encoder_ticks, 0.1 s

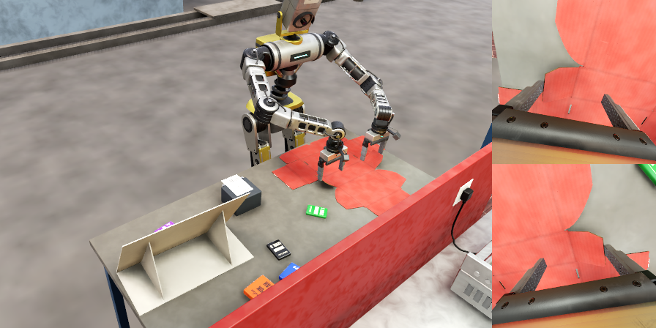R joints 73 26 -91 77 78 -76 53, 500 -115 58, 1 4 -100, -1 -100 -4, 110. L joints 52 24 -58 78 56 -93 42, 502 138 59, 1 -5 -100, -1 -100 5, 110. Torso joints 460. Base. Camera 1434 -1241 1117, -65 48 -59, 57 82 3
2875,2347,1007,2928,2933,1188,2651,110,2644,2326,1391,2939,2681,990,2526,110,460,0,0,2048

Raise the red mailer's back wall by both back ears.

2879,2357,1013,2996,2934,1177,2704,110,2641,2340,1379,3008,2706,976,2580,110,459,0,0,2048
